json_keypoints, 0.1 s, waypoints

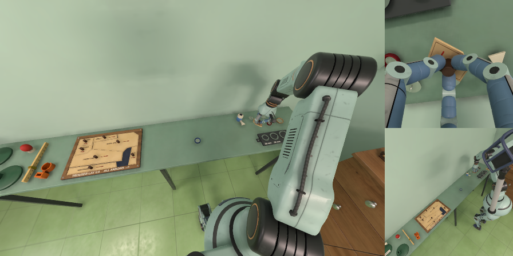R 469 -311 67, 1 0 -100, 65 76 1, 11, tips 0 -14 147, 11 6 147, -13 7 146. Base. Camera 42 197 713, 57 -10 -82, -17 -98 0
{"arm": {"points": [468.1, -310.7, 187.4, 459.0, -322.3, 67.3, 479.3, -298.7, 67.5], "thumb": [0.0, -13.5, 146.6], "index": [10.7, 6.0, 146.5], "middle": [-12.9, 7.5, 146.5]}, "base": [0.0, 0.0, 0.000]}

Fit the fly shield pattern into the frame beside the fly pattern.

{"arm": {"points": [467.6, -301.6, 201.5, 461.7, -309.5, 81.5, 474.6, -294.2, 81.5], "thumb": [0.0, -10.4, 145.2], "index": [5.2, 3.6, 143.7], "middle": [-8.2, 4.9, 144.2]}, "base": [0.0, -0.4, 0.000]}
